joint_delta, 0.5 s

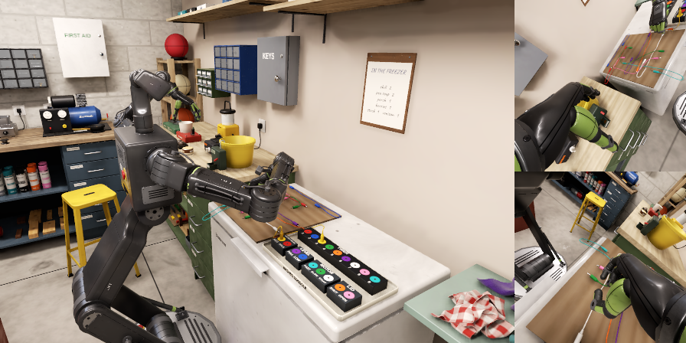R joints 70 49 -70 101 112 -79 -51, 397 -141 109, -14 -1 -99, -19 98 2, 11, tips 18 28 106, 18 65 108, 6 44 74, -10 41 66, -21 39 59. L joints 97 94 -47 111 114 -99 -2, 301 400 367, -1 0 -100, -87 49 1, 96, tips 15 12 123, 21 -106 124, 4 -106 125, -13 -107 122, -28 -104 102. Torso joints 428. Base. Camera -200 -1198 686, 46 82 -34, 87 -49 0

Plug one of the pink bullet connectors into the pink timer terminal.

R488296443321484514547501t500500500i500500500m500500500l500500500 L500502500502501501501500
